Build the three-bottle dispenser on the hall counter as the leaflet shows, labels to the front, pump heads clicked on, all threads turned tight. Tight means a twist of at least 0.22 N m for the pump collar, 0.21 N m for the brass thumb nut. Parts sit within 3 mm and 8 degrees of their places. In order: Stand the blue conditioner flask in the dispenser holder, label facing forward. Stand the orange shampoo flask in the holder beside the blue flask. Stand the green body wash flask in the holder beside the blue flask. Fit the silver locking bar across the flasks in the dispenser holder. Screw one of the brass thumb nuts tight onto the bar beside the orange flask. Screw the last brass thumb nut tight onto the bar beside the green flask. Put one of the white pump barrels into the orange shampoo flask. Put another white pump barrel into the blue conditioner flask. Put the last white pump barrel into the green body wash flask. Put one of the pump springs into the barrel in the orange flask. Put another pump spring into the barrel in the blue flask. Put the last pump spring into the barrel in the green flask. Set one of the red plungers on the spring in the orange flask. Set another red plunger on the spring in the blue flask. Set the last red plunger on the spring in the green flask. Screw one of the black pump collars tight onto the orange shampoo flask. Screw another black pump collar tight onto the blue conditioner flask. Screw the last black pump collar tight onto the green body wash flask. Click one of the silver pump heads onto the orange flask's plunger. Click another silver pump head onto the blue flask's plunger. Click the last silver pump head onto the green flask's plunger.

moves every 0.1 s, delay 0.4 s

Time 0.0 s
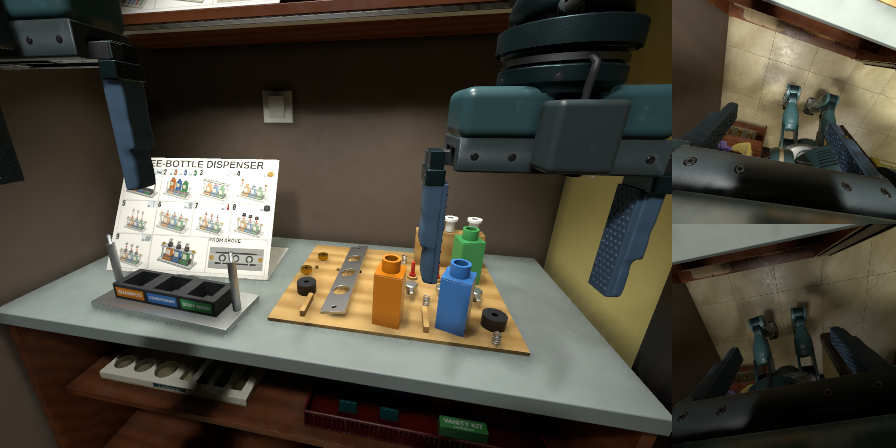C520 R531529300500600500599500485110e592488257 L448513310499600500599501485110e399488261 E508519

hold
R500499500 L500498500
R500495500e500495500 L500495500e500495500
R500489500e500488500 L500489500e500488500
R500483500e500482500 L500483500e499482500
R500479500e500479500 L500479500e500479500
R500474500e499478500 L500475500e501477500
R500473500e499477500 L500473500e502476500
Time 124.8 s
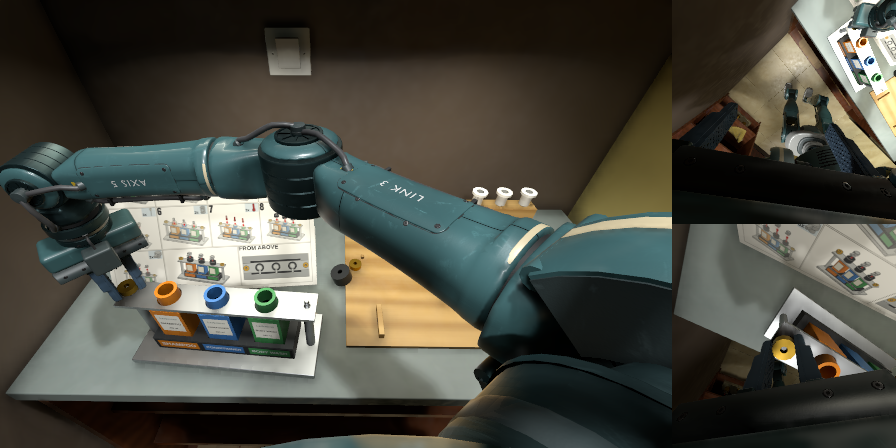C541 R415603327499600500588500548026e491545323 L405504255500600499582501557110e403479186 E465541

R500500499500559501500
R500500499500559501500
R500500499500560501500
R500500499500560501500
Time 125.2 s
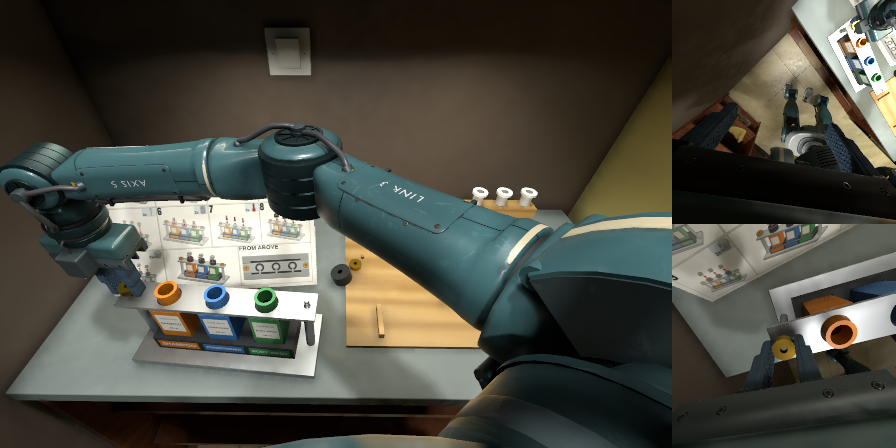C541 R415603327500600500594500466026e491545323 L405504255500600499582501557110e403479185 E465541

R500500499500560501500
R499500499500559501500
R499500500500560501500
R499500500501559501500
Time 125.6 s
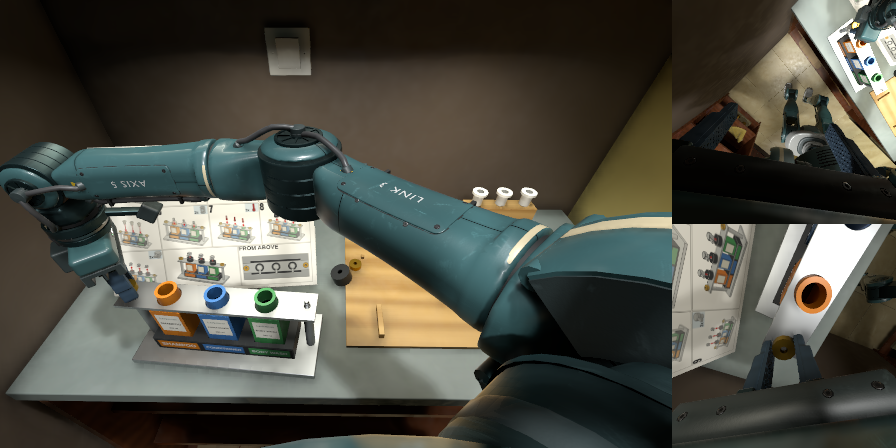C541 R415603327500600500546500411026e491545323 L405504255500600499582501557110e403479185 E465541

R499500500501560501500
R499500500500560501500
R499500500500559501500
R499500500500560501500
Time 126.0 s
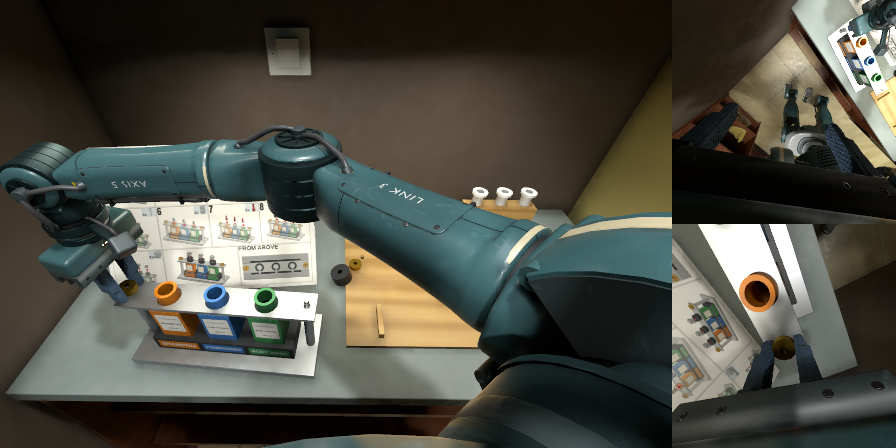C541 R415603327500600499464499407026e491546323 L405504255500600499582501557110e403479185 E465541

R499500500500559501500
R499500500500560501500
R499500500500560501500
R500500500501560501500
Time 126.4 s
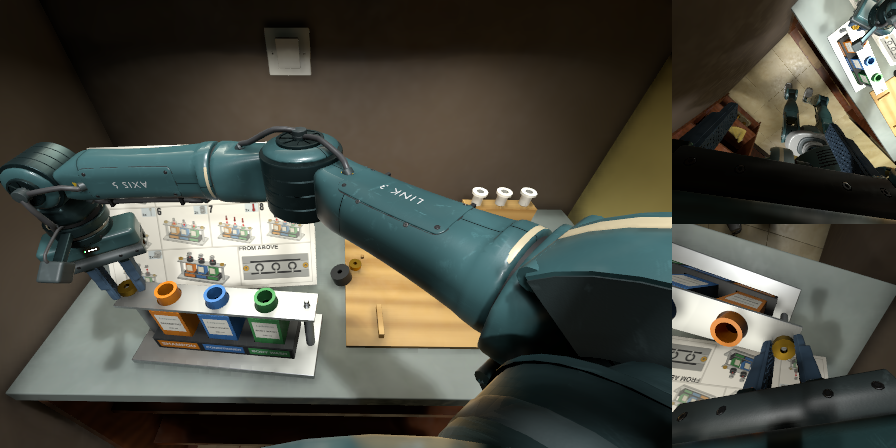C541 R415603327499600500406499466026e491546323 L405504255500600499582501557110e403479186 E465541

R500500500501559501500
R500500500500555501500
R500500500500537501500
hold
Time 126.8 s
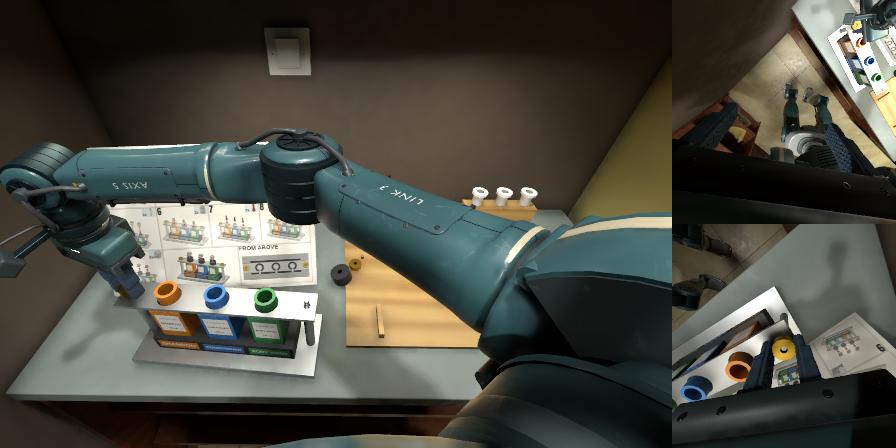C541 R415603327500600500418500557026e491547323 L405504255500600499582501557110e403479186 E465541

hold
hold
R500500500500500500512
hold
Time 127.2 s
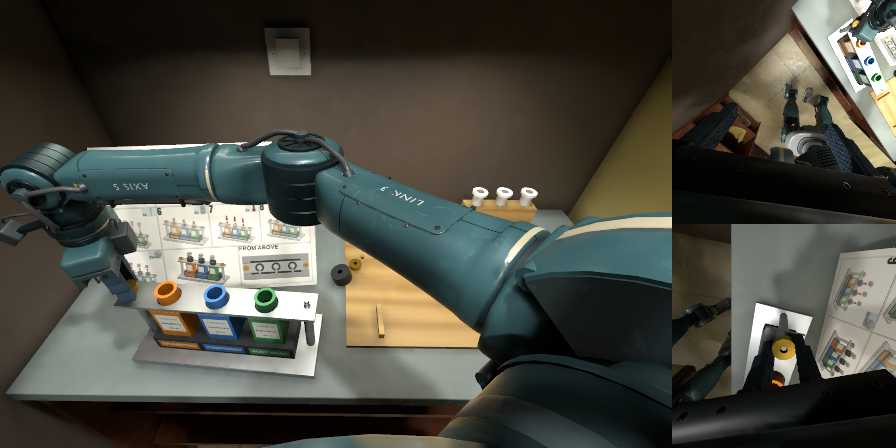C541 R415603327499600500467500595026e491547323 L405504255500600499582501557110e403479186 E465541

hold
hold
R500500501500487500500
R500500500500464500500
